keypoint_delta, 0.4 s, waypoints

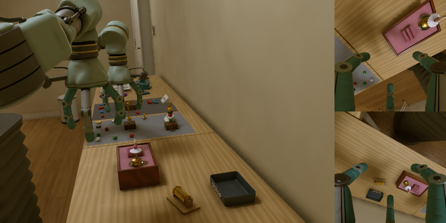R -179 209 644, 0 100 0, -12 0 99, 106, tips 0 -64 147, 52 30 147, -52 30 147. L -164 266 977, 0 100 0, 12 0 -99, 105, tips 0 64 147, 51 -29 147, -51 -30 147. Camera 453, -2 28 96, 100 6 0

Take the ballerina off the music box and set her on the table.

R500500500497500532504500470t500513500i484490500m516490500 L501500500496500530503500471t500488500i484509500m515510500
